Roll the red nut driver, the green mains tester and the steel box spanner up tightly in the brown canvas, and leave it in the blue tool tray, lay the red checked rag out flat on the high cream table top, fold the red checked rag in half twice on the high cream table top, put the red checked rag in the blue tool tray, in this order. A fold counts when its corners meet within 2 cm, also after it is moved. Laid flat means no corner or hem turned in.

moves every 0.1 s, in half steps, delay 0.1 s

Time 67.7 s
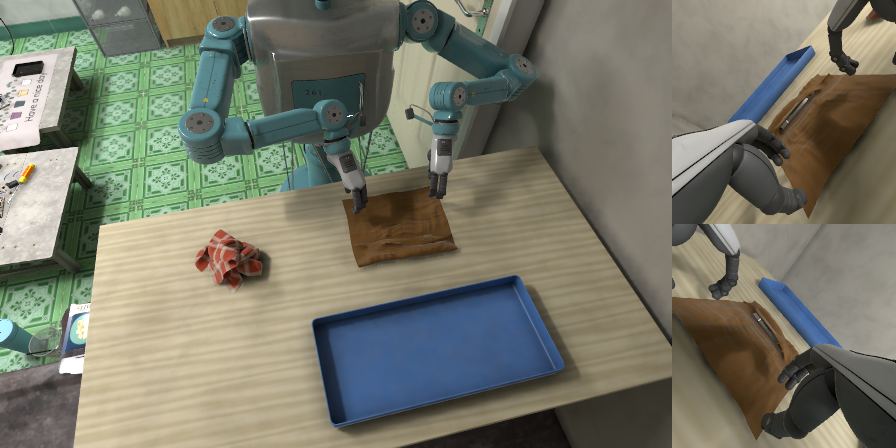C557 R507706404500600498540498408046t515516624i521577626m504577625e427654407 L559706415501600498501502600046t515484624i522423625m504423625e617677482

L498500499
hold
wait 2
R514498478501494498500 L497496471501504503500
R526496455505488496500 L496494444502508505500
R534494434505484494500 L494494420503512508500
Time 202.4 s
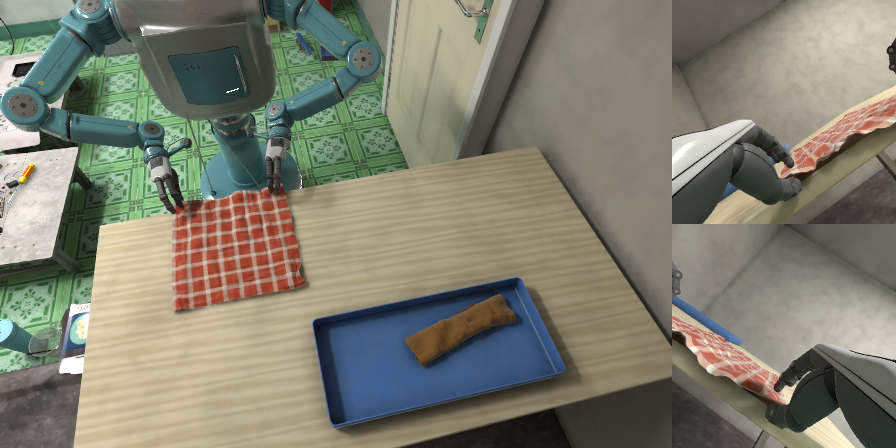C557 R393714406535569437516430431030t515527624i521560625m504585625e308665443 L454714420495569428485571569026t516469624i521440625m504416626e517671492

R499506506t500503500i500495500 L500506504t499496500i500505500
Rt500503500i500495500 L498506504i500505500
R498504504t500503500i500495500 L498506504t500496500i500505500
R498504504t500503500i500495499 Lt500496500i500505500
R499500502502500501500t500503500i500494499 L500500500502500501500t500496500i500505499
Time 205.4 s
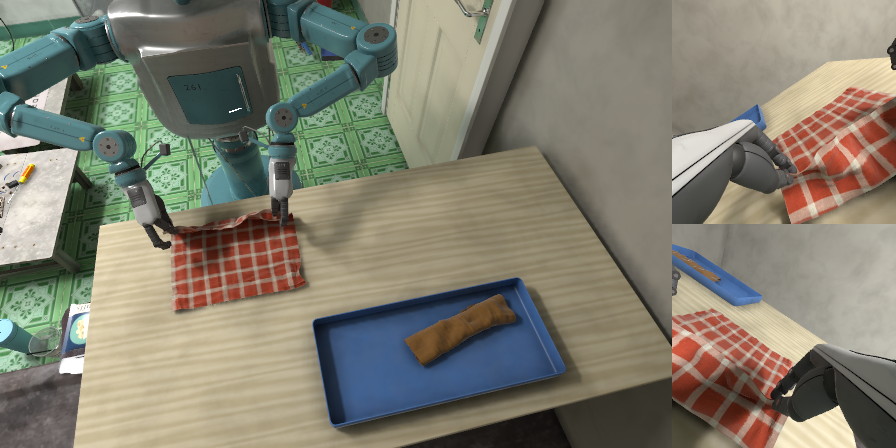C557 R400700373522597497522492403008t512540624i520548625m504577624e314635418 L461700387482598487479509597004t510456623i520451625m504423624e522642464

B554500500
B545500501
B534500501
B520500500
hold
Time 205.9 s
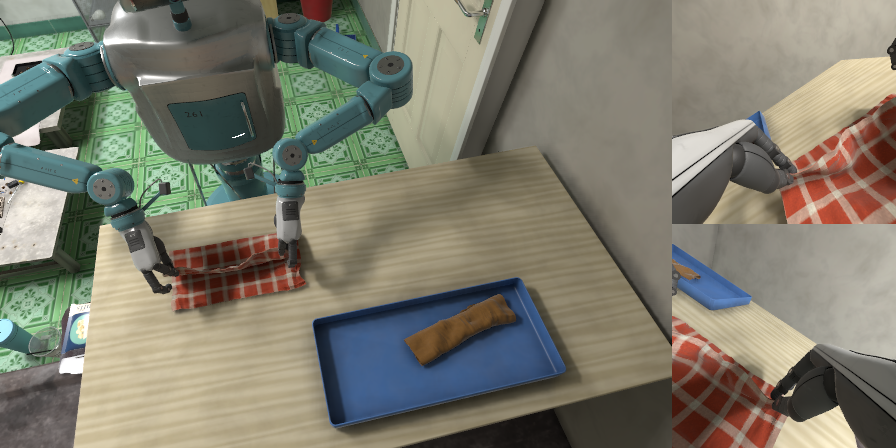C557 R406700348522598497522492403008t512540624i520548625m504577624e320635392 L467700362482598487478509597004t510456623i520451625m504423624e528642437

hold
hold
hold
hold
hold
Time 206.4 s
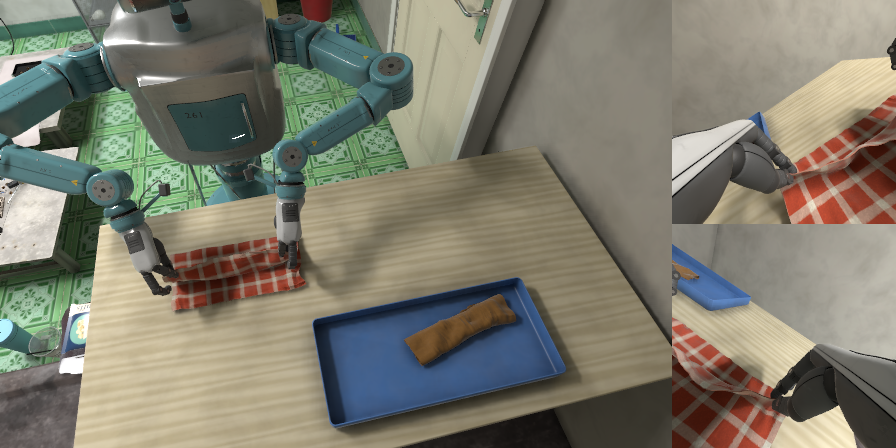C557 R406700348522597497522492403008t512540624i520548625m504577624e321635390 L467700362482598487479509597004t510456623i520451625m504423624e528642436

hold
hold
hold
hold
hold
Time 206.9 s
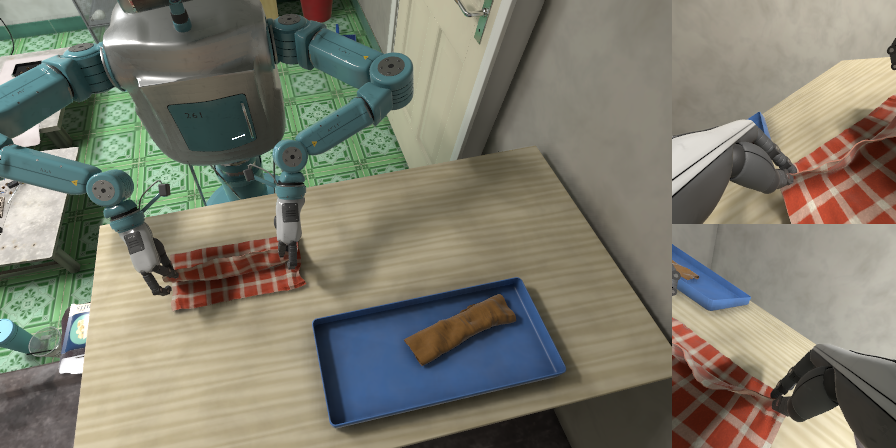C557 R406700348522597497522492403008t512540624i520548625m504577624e321635390 L467700362482598487479509597004t510456623i520451625m504423624e528642436

hold
hold
R503506490512500504500 L506506492512500502500
R506512480524500506500 L512512481524500506500
R508516472532500508500 L516514474532500508500
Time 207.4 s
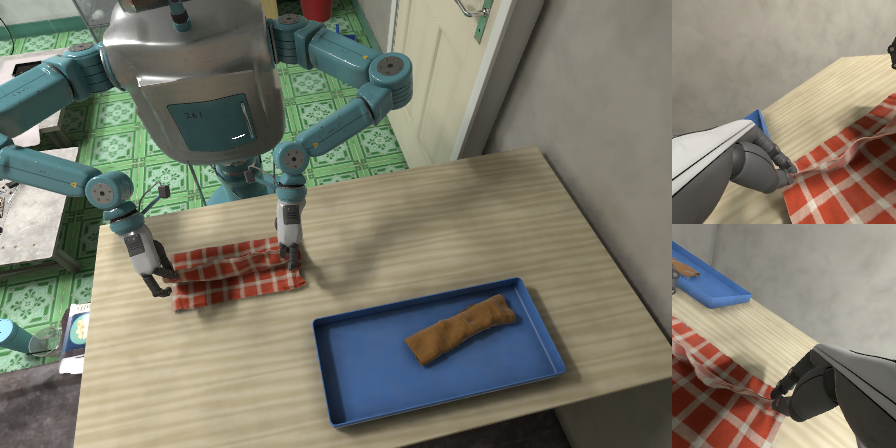C557 R406701347520598505522500402008t512540624i520548625m504577624e323634389 L468701361480598495478500598004t510456623i520451625m504423624e527642434

R508516472534500509500 L516516474534500509500
R509516473535500507500 L513514475535500507500
R509516475533502506500 L513516475535500507500
R506520476530502507500 L510520476532500508500
R505524478529500506500 L509524478530500507500
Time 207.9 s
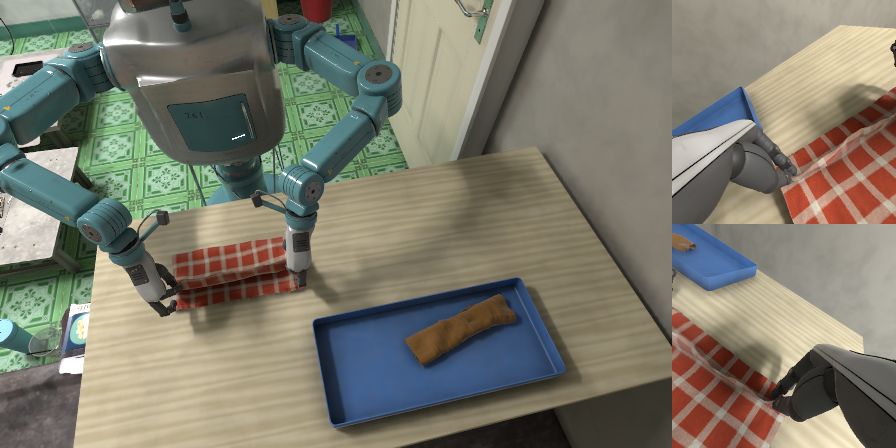C557 R408705341514594531520528406007t512541624i520548625m504577624e332635386 L471705356474594522479472594003t510455623i520451625m504423624e521642428

R506528480529500506500 L508528481529500506500
R505526482526500507500 L505526482524500506500
R503518490516500504500 L503518490514500503500
L502506496
Lt507486495
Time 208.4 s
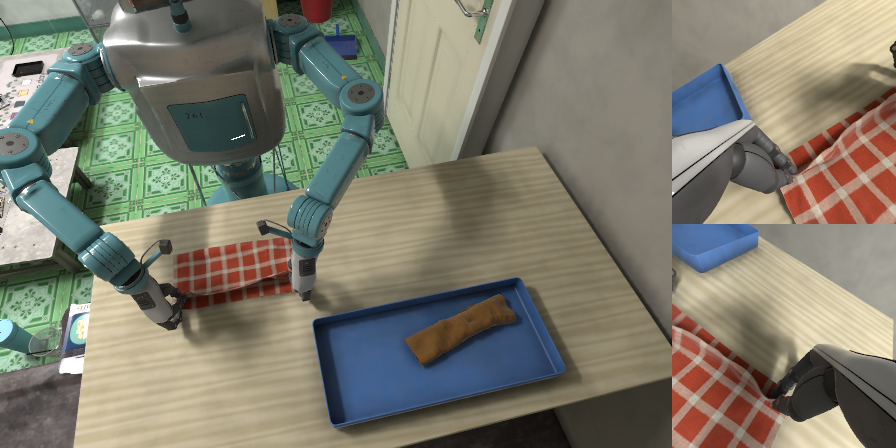C557 R409710338510586550519547414007t512541623i520548625m504577624e344643383 L472710352470586540481453586003t510455623i520451625m504423624e512647420

L500498500500498500500
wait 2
L500500500
hold
R499500502
hold
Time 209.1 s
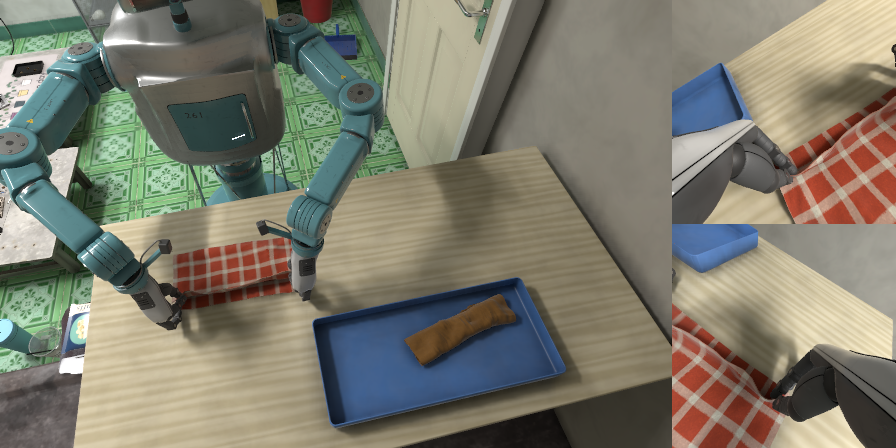C557 R409710338510586549519547414007t512541623i520548625m504577624e344643383 L472710352470586540481453586003t510455623i520451625m504423624e512647420

hold
hold
R499498502t504511496i500491496m500499500 L501500503t506489496i500509496m500501500
R500498504t504501499i501502500m500496501 L500498504t506501499i501497500m500504500
R499496506t503489501i500515501m500493501e497490501 L500496504t505515501i501485501m500508501
Rt503484501i500519502m500492501e500490500 L498496504t505519501i501480501m500508501
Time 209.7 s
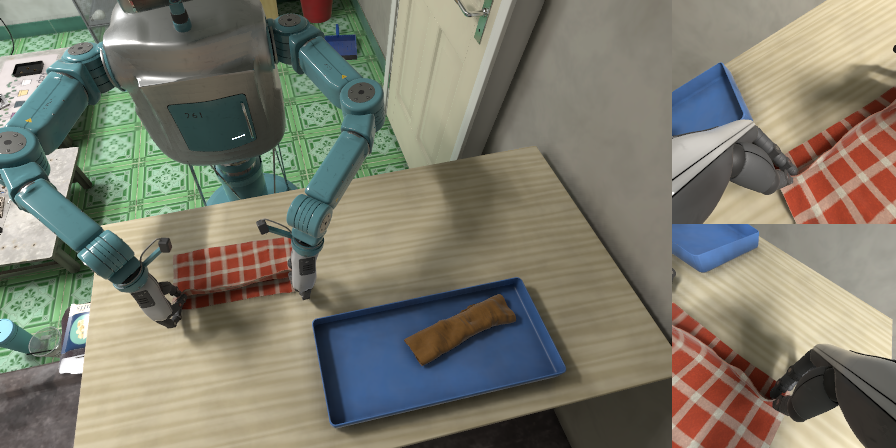C557 R409710339510586549519547414006t512541623i522549625m504575625e344642383 L472710353470586540481453586003t510457623i520452625m504425624e512647421

R498498504t503483501i499519500m500495500 L497498505t505519501i500480499e502490501
R499498506t501492500i499509499 L499498506t502509501i500490499
R499496506t500498500 L499496506t500503500i500497500
R501496503 L499496502498500499500t500499500
R502494488492500498500 L503494486492500498500
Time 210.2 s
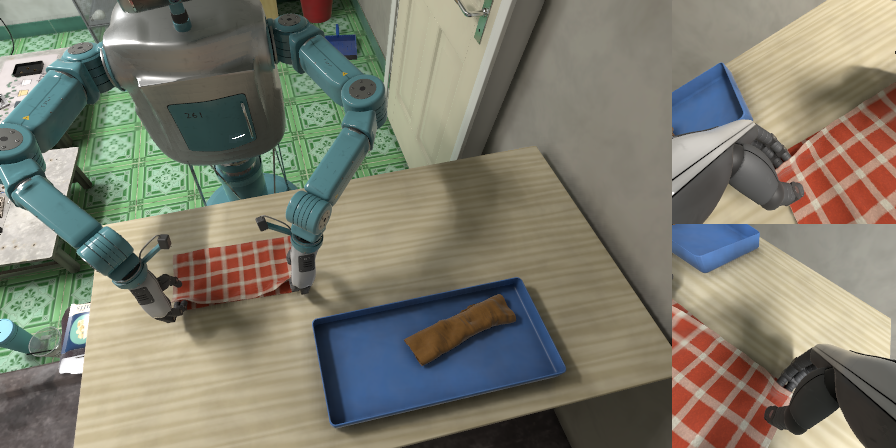C557 R408709340511586549519547414029t516525624i521569625m504569625e343640383 L472709354470587540481453586029t515476624i521431625m504432625e513645421

R506488471484500496500 L506488471486500497500
R508478468478500495500 L508478468478500495500
R507468474473500495500 L505468473473502495500
R501456489467500494500 L503456490468500492500
R498448508465500493500 L498448508464500490500
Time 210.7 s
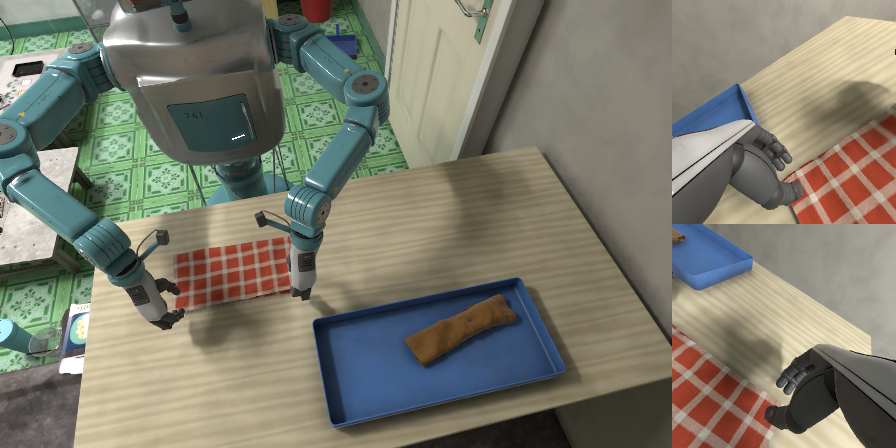C557 R410704334513593533520530407028t515525624i521569625m504569625e341638383 L473704347473593525480470593028t515475624i521431626m504432625e514643422

R491448538468500492500e441452523 L493450539466500491500
R486456565472500492500e435454529 L487456563471500494500e551466554
R484464573476498494500e439464529 L482464572475500496500
R486472565480498494500 L483472563481500497500
R493486539488500496500 L490486540489500499500
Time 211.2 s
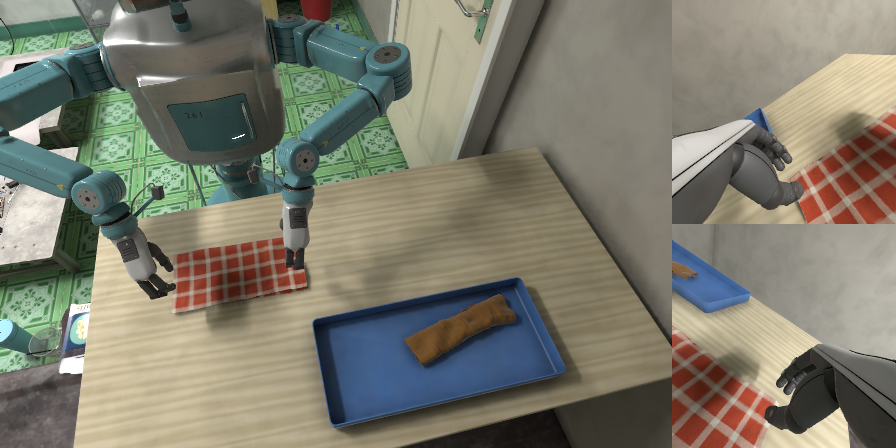C557 R407692347520598506522501402028t515525624i521569625m504569625e324626391 L470692360480598497478499598028t515475624i521431626m504432625e528635436

hold
hold
hold
hold
hold
hold
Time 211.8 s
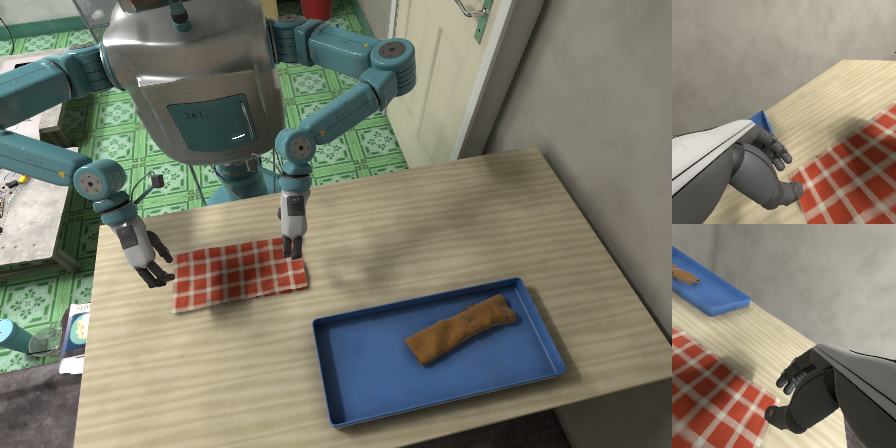C557 R407691348521598504522500402028t515525624i521569625m504569625e323626391 L470691362480598495478500598028t515475624i521431626m504432625e529635437

R500502500
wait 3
L517498520498510495500t500506500i500495500m500494500
R502500501500498500500t500497500i500503500m500503500 L533496540497522489500t500511500i500489500m500489500
R512502504499486502500t500491500i500509500m500509500 L547492556494530486500
R523506508496472503500t500486500i500514500m500514500 L551492563495532484500
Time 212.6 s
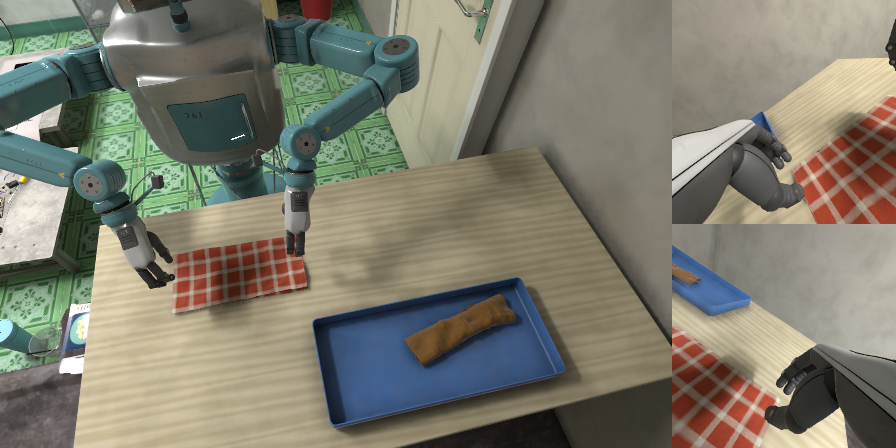C557 R407691348521598504522500402029t515525624i521569625m504569625e323626391 L473691366483598495485502599038t515480624i521426626m504427625e532635442

R529510509495464504500t500483500i500517500m500517500 L551492563495532484500
R529512509494462503500t500482500i500517500m500517500 L551492563495532484500
R531512510494462503500t500482500i500517500m500517500e514500494 L548494559494530486500
R531510510494462503500t500486500i500513500m500513500 L541494551495526488500
R531508510495462504500 L523498530497516492500
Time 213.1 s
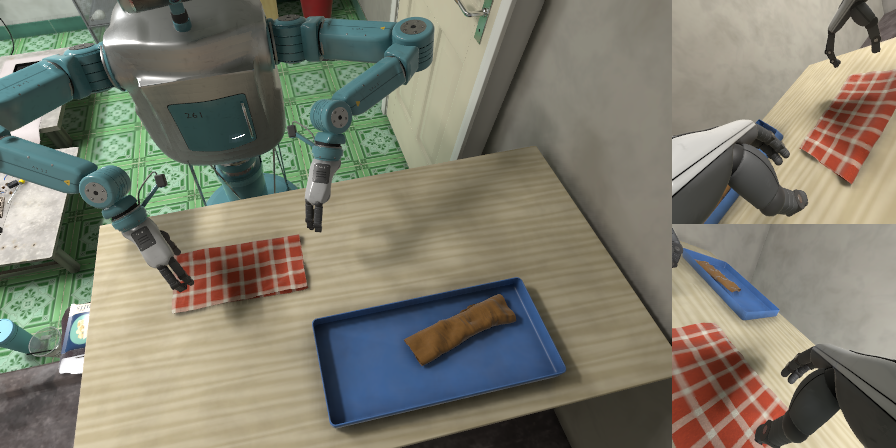C557 R413694350516599506550497413078t515501625i521594625m504593625e326628389 L487689382495600492514508599050t515485624i521420626m504421625e542638463

R528512510495462504500 L508500511
R529512509496462503500
R531510510495462502500
R531508510494462503500
R530510511494462503500
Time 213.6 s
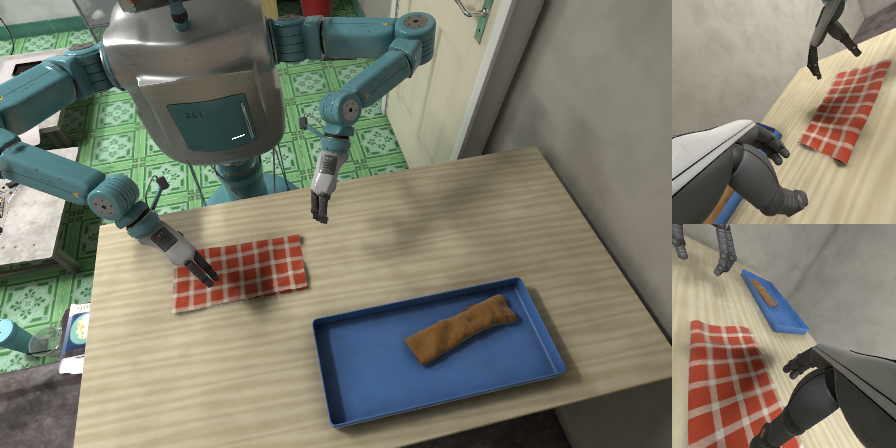C557 R421697353510599506576496436094t515493624i521601625m504601625e331629387 L490688386498600491522509597050t515485624i521420626m504421625e544639469

R530512511495460504500
R530510511495460504500
R531510510495462504500
R528512510494462503500
R528512510494462503500e532528490
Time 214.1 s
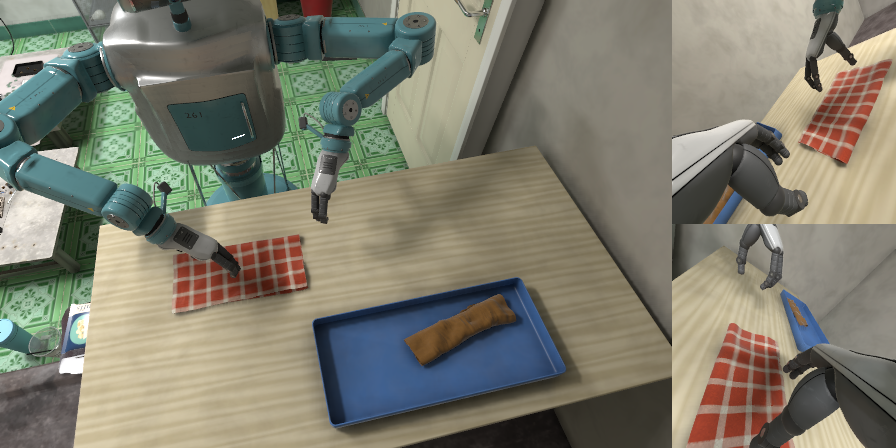C557 R429699356505600504594497466094t515493624i521601625m504601625e338635384 L490688386498600491521509597050t515485624i521420626m504421625e544639469

R528512510495462502500e537526490
R531510510496462503500
R528508510496466503500
R517506507496478503500
hold
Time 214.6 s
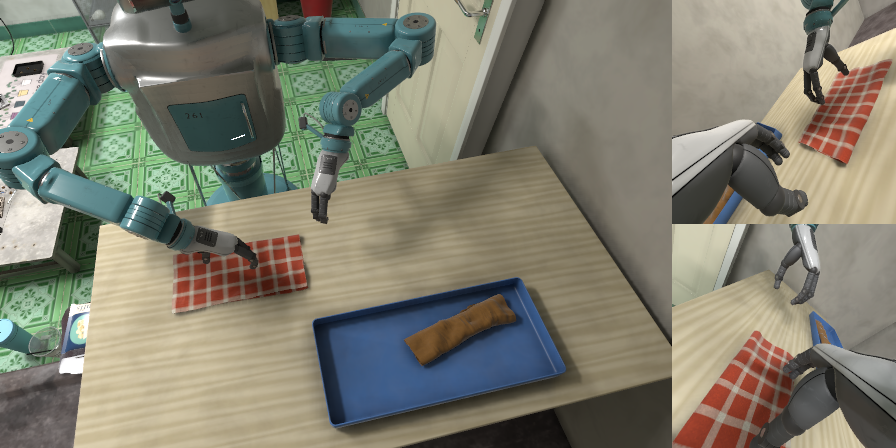C557 R437702358501600501600499498094t515493624i521601625m504601625e347643382 L490688386498600491521509597050t515485624i521420626m504421625e544639469

L500500500
hold
hold
R500520500
R500542500
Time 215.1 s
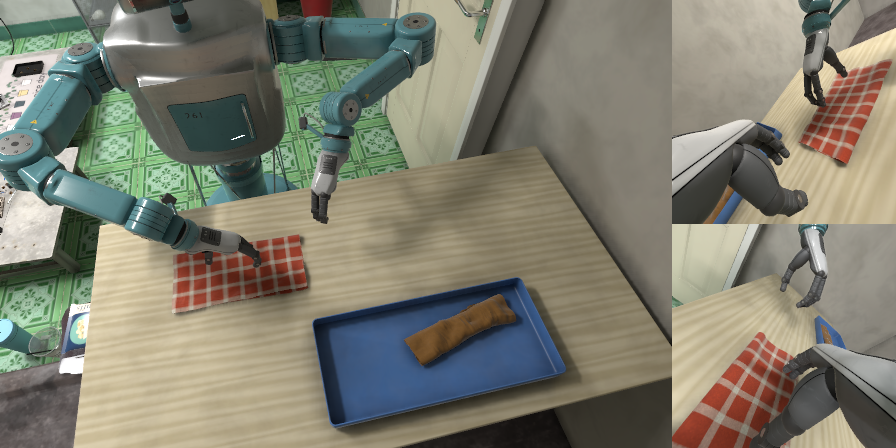C557 R437702358501600500600499502094t515493624i521601625m504601625e348643382 L490688386498600491521509597050t515485624i521420626m504421625e544639469

R500550500
R500542500
R500536500
R500532500e504512500
R500520500
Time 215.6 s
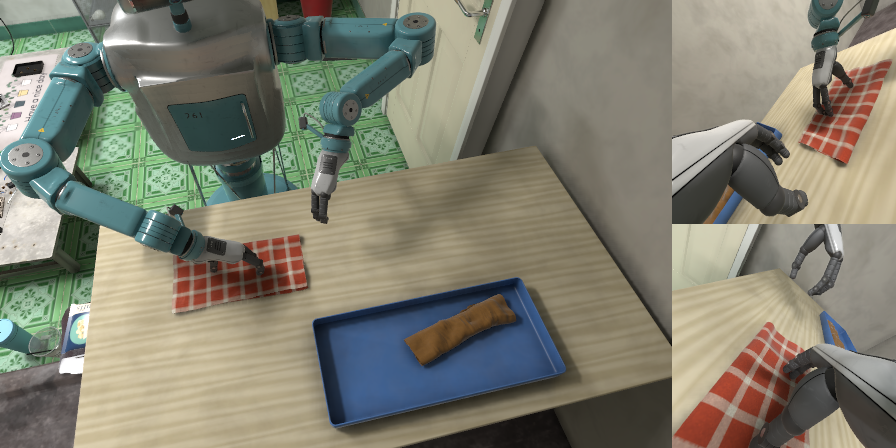C557 R437714358501600500600499502094t515493624i521601625m504601625e349649382 L490688386498600491521509597050t515485624i521420626m504421625e544639469

R500508500
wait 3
R498504499m500501500
R498506499
hold
R500508504500506500500
R500508509500520500500
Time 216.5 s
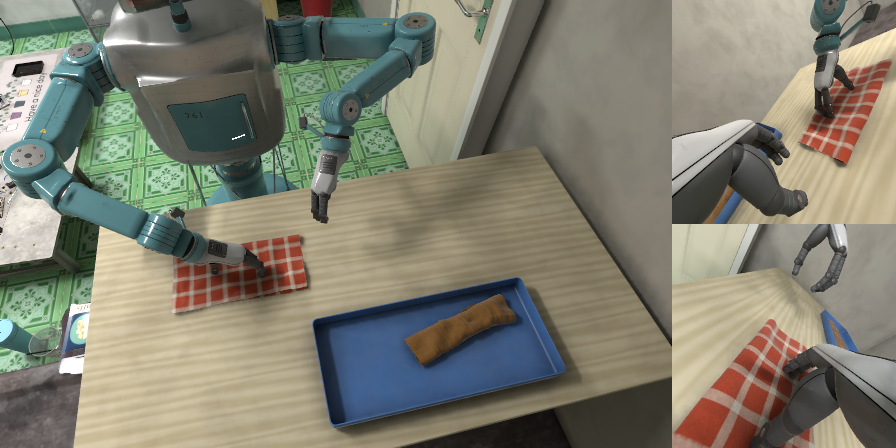C557 R437715358501600500600499502094t515492624i521601625m504601625e349650382 L490688386498600491521509597050t515485624i521420626m504421625e544639469

R499506515500530500500
R497506519502536501500
R499508520502536501500
R498508521502536501500t503501500
R498508521502538501500
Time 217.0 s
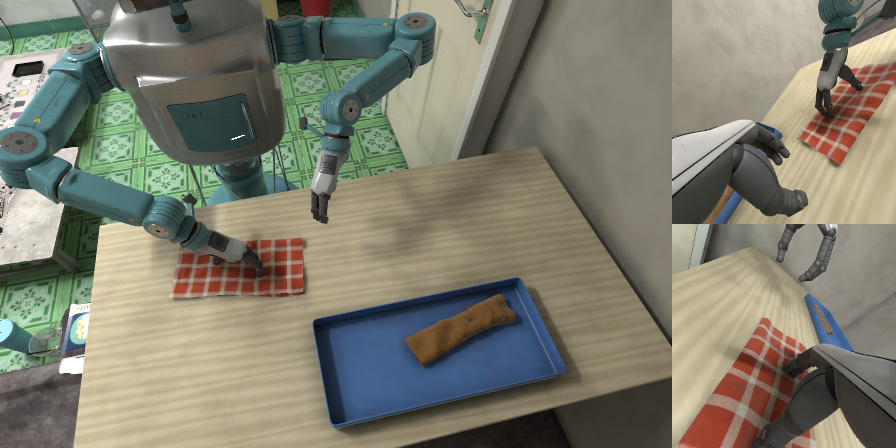C557 R438715362501600499597499475096t513492624i521601625m504603625e348642382 L490688386498600491521509597050t515485624i521420626m504421625e544639469

R498508521502538501500m500498501
R498508521500538500500t503501500
R498508521500538500500t503500500m500496501
R497508519502538501500
R499508520502538501500t504500501m500495501
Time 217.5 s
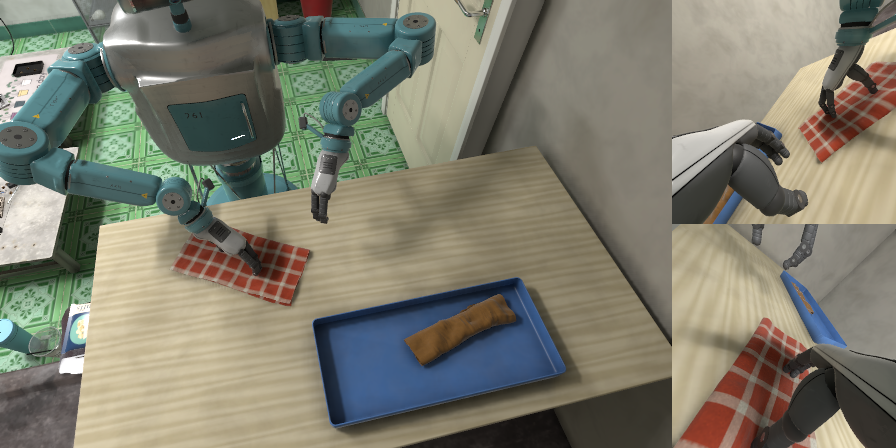C557 R437715367501600499584499445095t514492624i521602625m504604625e349639382 L490688386498600491521509597050t515485624i521420626m504421625e544639469

R498508521502538501500
R498508521502538501500m499495501
R498510521502538501500
R498510521500538500500
R498508521502538501500t502501500
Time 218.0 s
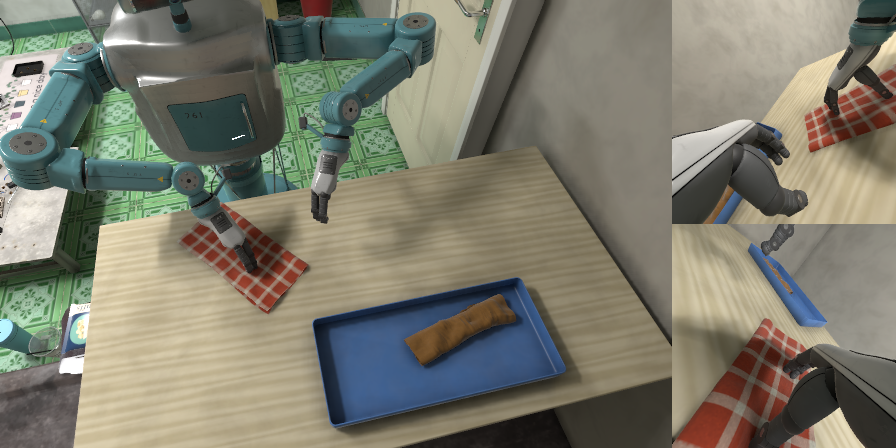C557 R437715372501600499561499421095t516492624i521602625m504602625e352643382 L490688386498600491521509597050t515485624i521420626m504421625e544639469

R498508521502538501500m500496500
R500508522502538501500t502501500
R500508522500538500500t501501500
R499508520500538500500
R498508521502538501500
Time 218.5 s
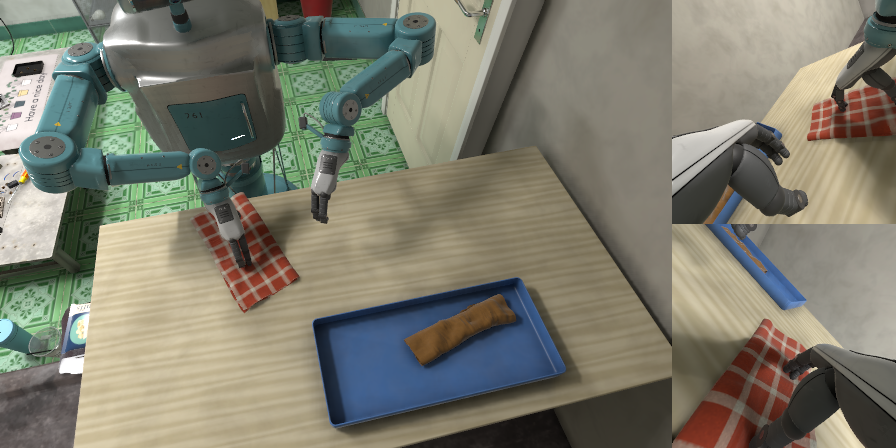C557 R437715377501600498533498406093t516493624i521602625m504600625e360646382 L490688386498600491521509597050t515485624i521420626m504421625e544639469

R499508520502538501500
R499508520500536500500m500499500
R498498517500528500500t501500500
R499482511t501499500m500499501
R501464503m500500501
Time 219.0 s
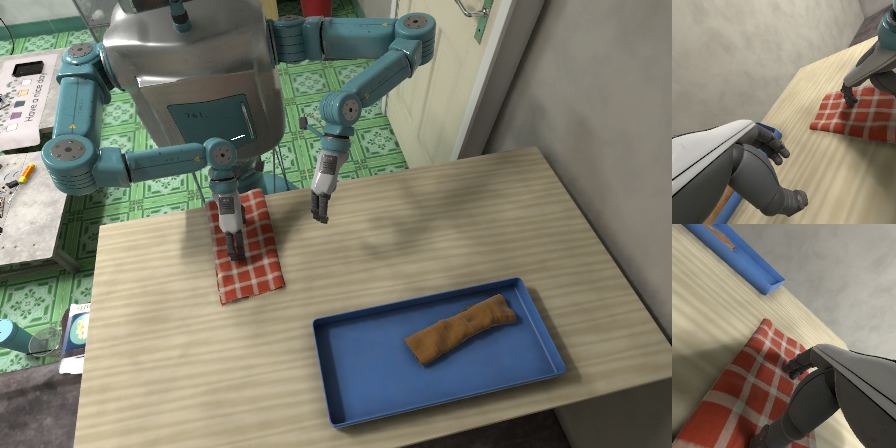C557 R437715381500600499505499400092t516493624i521602625m504600625e368649383 L490688386498600491521509597050t515485624i521420626m504421625e544639469

R500446500t499499500m500502500
R500444500
R501450498
R501468498
R500484500
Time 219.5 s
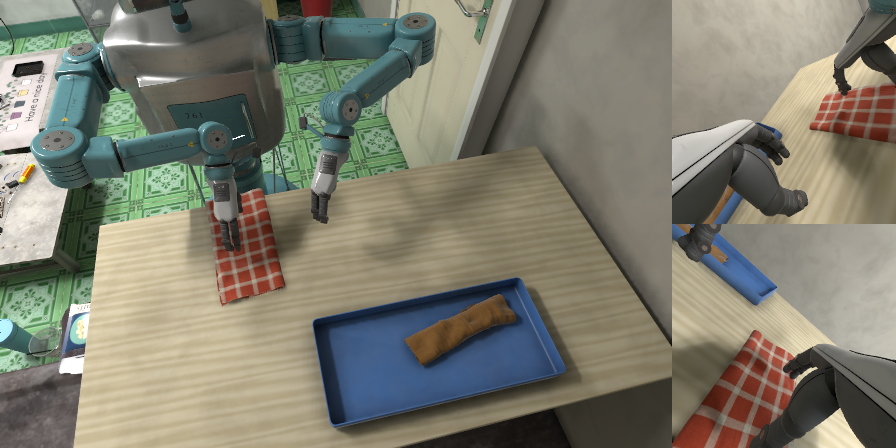C557 R437702381500600499505499400094t515492624i521602625m504601625e367643383 L490688386498600491521509597050t515485624i521420626m504421625e544639469

hold
hold
hold
B496500500
B486500500
B473501500
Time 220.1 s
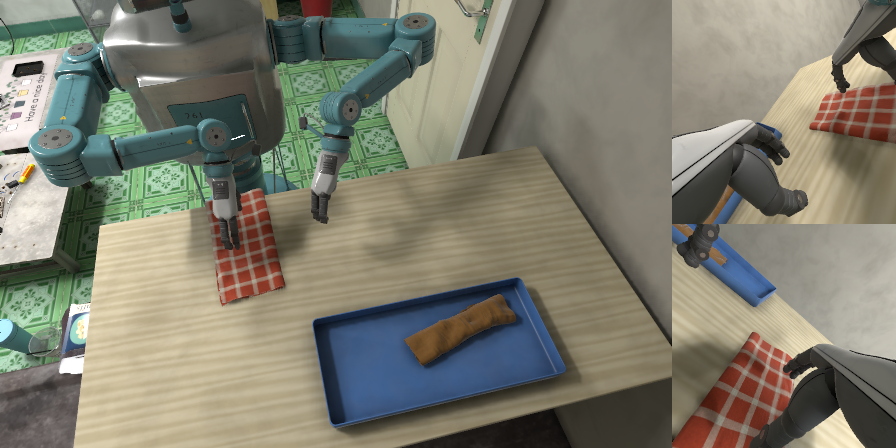C557 R437701381500600499505499400094t515492624i521602625m504601625e367642384 L490688386498600491521509597050t515485624i521420626m504421625e544639469

B460502500
B450502500
B443502499
B440502499
B440502500
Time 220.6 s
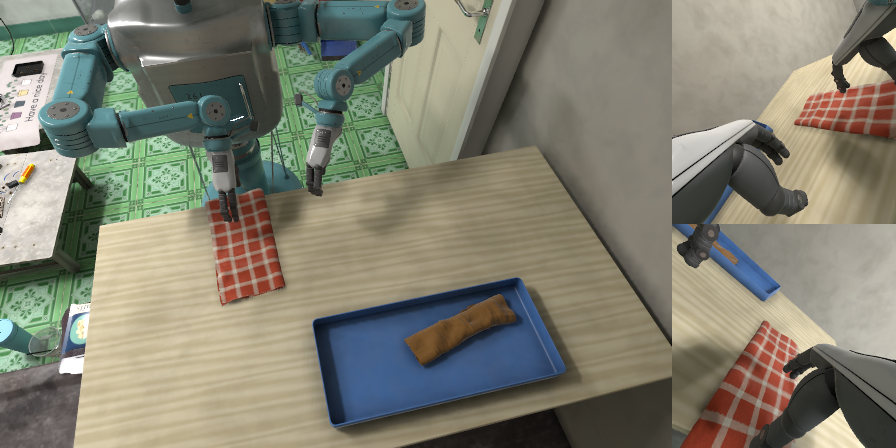C557 R433701403500600499505499400094t515492624i521602625m504601625e363642406 L486688408498600491521509597050t515485624i521420626m504421625e540639491

B445502500
B453501500
B464501500
B476501500
B490500500
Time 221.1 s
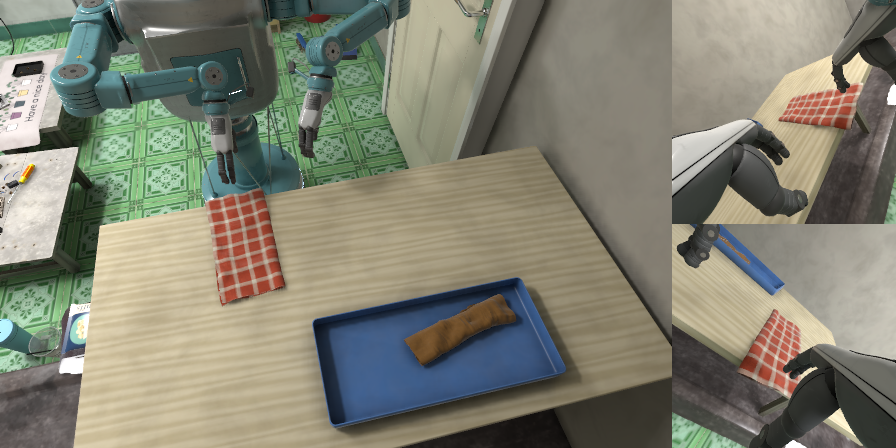C557 R427701431500600499504499400094t515492624i521602625m504601625e358642434 L480688436498600491522509597050t515485624i521420626m504421625e534639519

hold
hold
hold
hold
hold
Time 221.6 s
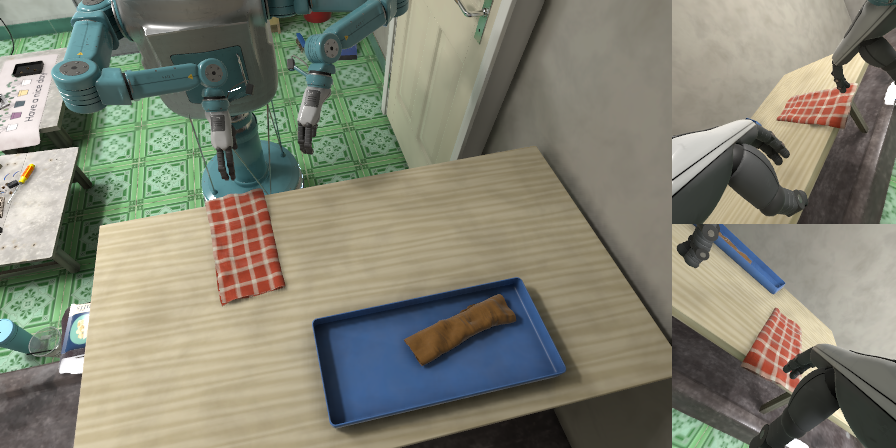C557 R427701433500600499504499400094t515492624i521602625m504601625e357642436 L480688438498600491521509597050t515485624i521420626m504421625e534639521

hold
R492504494490496493500t500506500i500494500m500495500 L479512493490496506500t500505500i500496500m500495500
R482510486481490485500t500511500i500489500m500489500 L456522488481492510500t500506500i500494500m500494500
R477514483476488481500t500512500i500488500m500488500 L442530485476492515500
R475514483474486480500i500494500m500494500 L440532482474492516500
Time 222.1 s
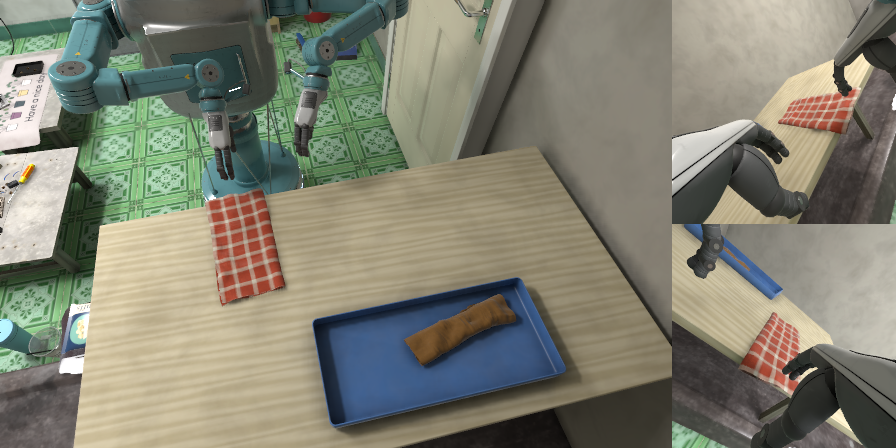C557 R426702432505600492507492401083t516498625i521595625m504596625e354643435 L476691437495599485518516597057t515489624i521417626m504417625e534641519

R475514483473486479500t500505500i500496500m500498500 L439534484473492517500m500499500
R475516483473486479500m500498500e454514498 L437532483472490519500
R475516483473486479500t500503500m500499500 L437532483472490519500
R475516483473488479500t500509500i500495500m500496500 L437534483471490516500
R475516483473488479500t499500500i500499500m500499500 L437534483471490516500e469568447
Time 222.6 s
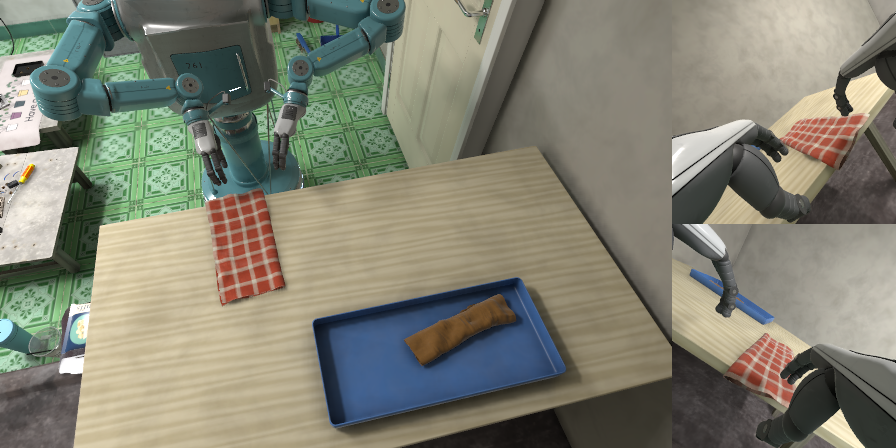C557 R420706426526592471516466407066t516507624i521587625m504589625e341647435 L459699431483591462506540592062t515491624i521415626m504415625e531652510

R476516481473486479500t500505500i500495500m500497500 L438532481471490516500
R476516481473486479500t500497500i501501500 L438532481471492516500
R476516481473486479500t500498500 L437534483473492517500
R478514482473486479500e449548516 L440532485473492517500
R480514483475488483500e449552520 L447528486476492515500e447566472
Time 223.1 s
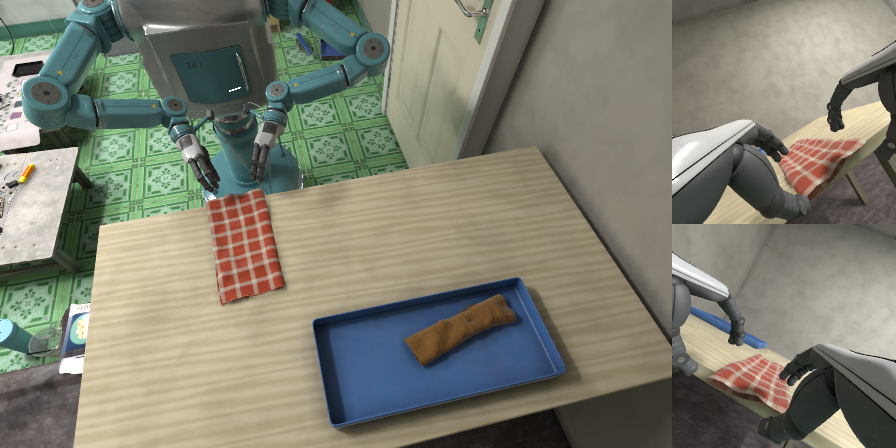C557 R414709421546576454517442420060t515510625i521585625m504586625e329655436 L443707426474576440492560579062t515491624i521415626m504415625e521672498

R487510491485494490500e468534515 L466516491485494508500
hold
L502502501
hold
hold
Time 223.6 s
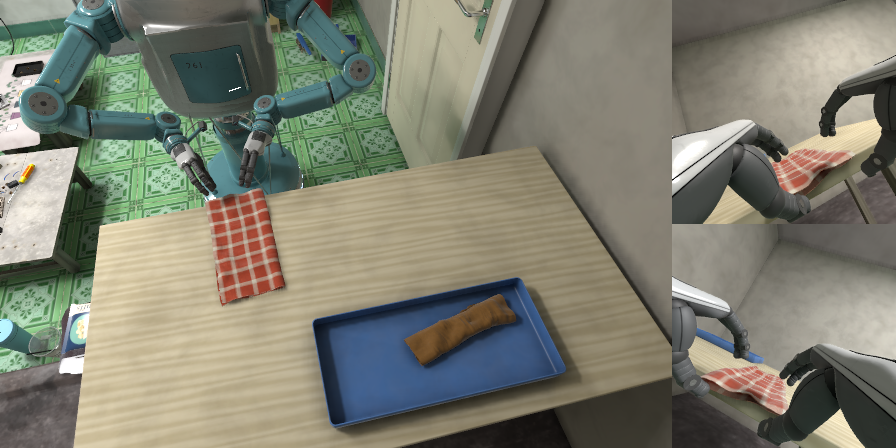C557 R412711419554567449516432429062t515509625i522585625m504585625e322662439 L435711424472566430484568571062t515491624i521415626m504415625e513681494

hold
R500498500
R501498498 L501498498
hold
R501498498
hold
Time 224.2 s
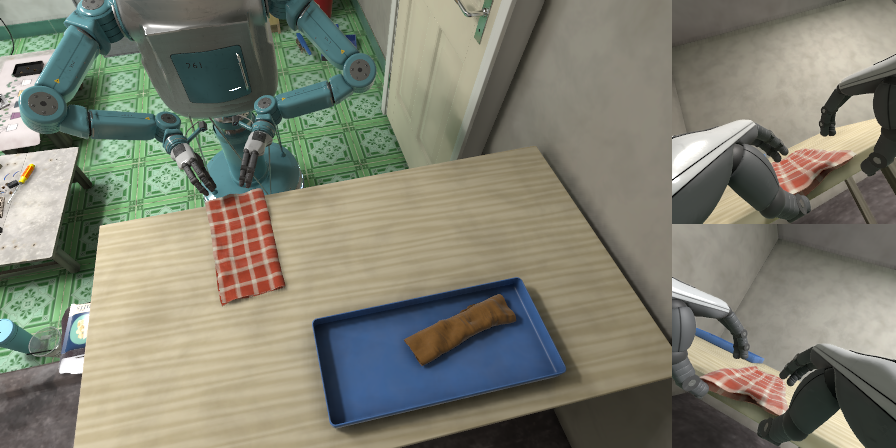C557 R412711418554567449516432428062t515509625i522585625m504585625e322662439 L435710424472566430484568571062t515491624i521415626m504415625e514681494

hold
hold
R503516481496500498500e495518504 L505516487497500501500
R507530465e495534509 L509530473496500500500
R508540463496500500500 L510540472496500500500
R506538471496500500500 L508538477
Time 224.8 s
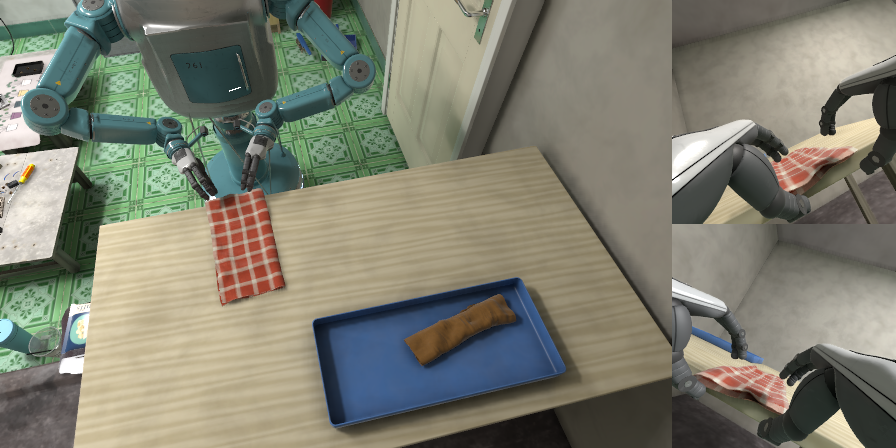C557 R413713415555565448515431429062t515509625i522585625m504585625e321665440 L436714421473565429484569570062t515491624i521415626m504415625e513682494

R504538484e504532509 L504536488498500499500
R500534496e495536513 L502534496
R498522508e493528512 L499522506
R495508518e494514508 L498508512
R495504522e495506504 L496502516
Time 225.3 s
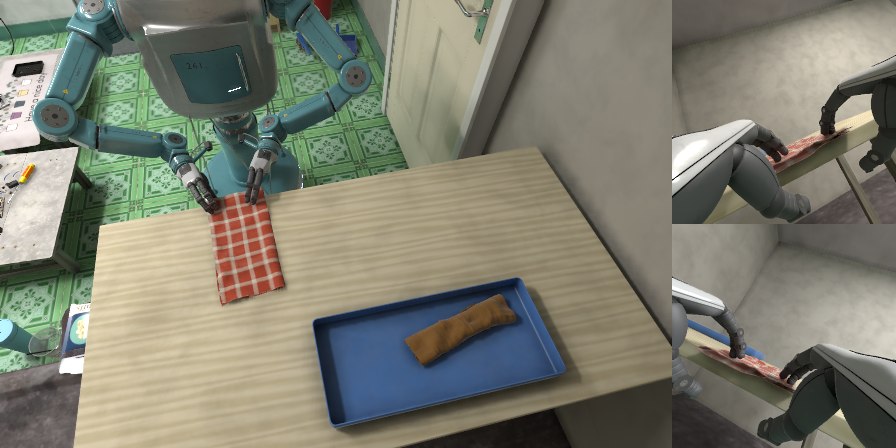C557 R414722411555564446515429431062t515509625i522585625m504587625e322673442 L438722418473564428485571569062t515491624i521415626m504414625e511685495

R495500522 L497500514
R498488517m500497500 L496488512
R497476510 L498476508
R498478504 L500478504
hold
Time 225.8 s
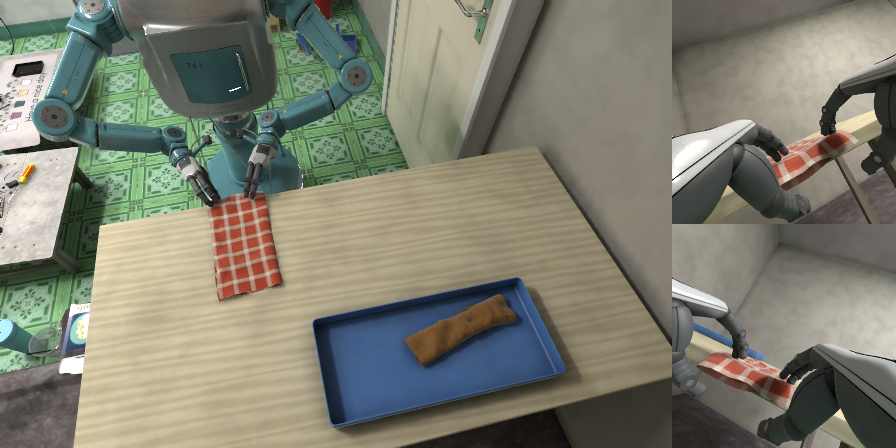C557 R413720416555564447515429431062t515509625i522585625m504585625e320673443 L437720422473564428485570569062t515491624i521415626m504414625e512685496

Rm500501500
hold
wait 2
R503504495486500497500 L501506494486500497500e493508496
R504506488474500493500 L502514488473500495500
R504508484468500492500e520526504 L502518479467500494500
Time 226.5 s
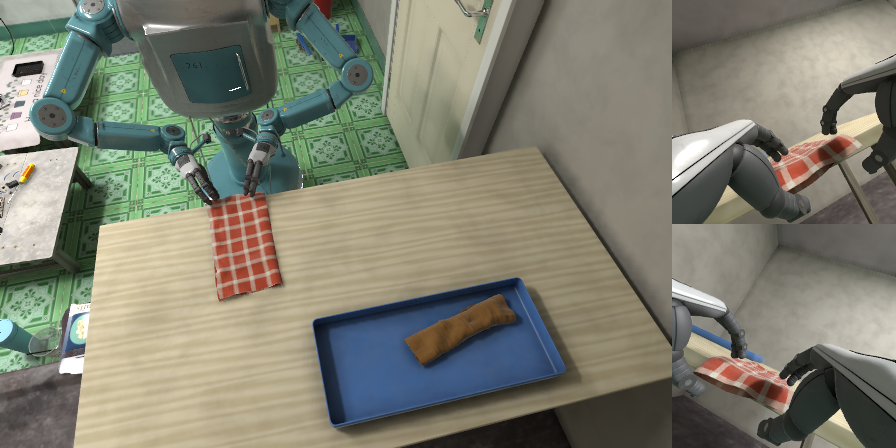C557 R413718416555562444515427433062t515509625i522585625m504586625e320673443 L437719421473562426485573567062t515491624i521415626m504415625e512685496

R505504478468500492500e523522503 L504516471468500492500
R507504474473498495500e522516500 L506512467474500493500
R507502474482498495500e516510499 L506506467484500496500
R505496478492500498500 L506496471492500498500
R503492486t500502500i500497500m500497500 L507490479t500496500i500502500m500503500
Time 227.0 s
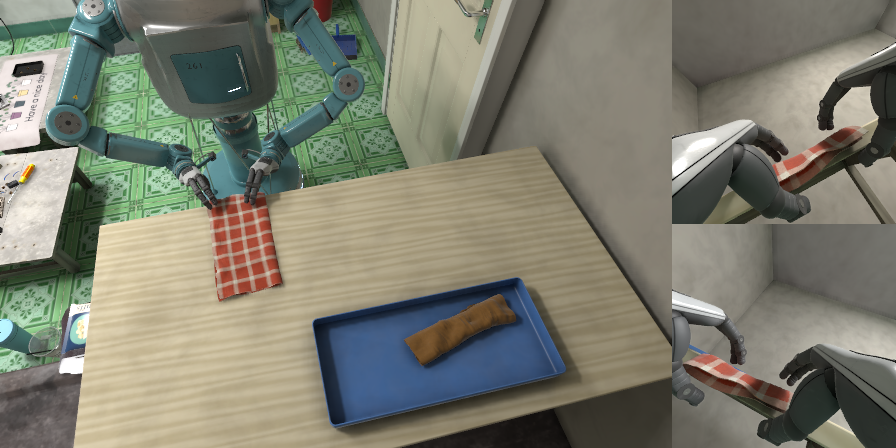C557 R414719409559544432511412453062t515509625i522585625m504586625e325679443 L438722413476544413490588547062t515491624i521415626m504415625e506690494

R501488494t500508500i500491500m500492500 L504490493t500491500i500508500m500508500
R500488500t500511500i500488500m500488500 L500490504t500487500i500511500m500512500
R499490506t500499500i500488500m500488500 L497492514502500501500t500489500i500512500m500512500
R498492508502500501500t500502500i500499500m500500499 L496490520504500502500t500499500i500501500m500501500
R497494510504500500500t500508499i499497499m500500499 L494486524504500502500t501493499i500502499m500500499
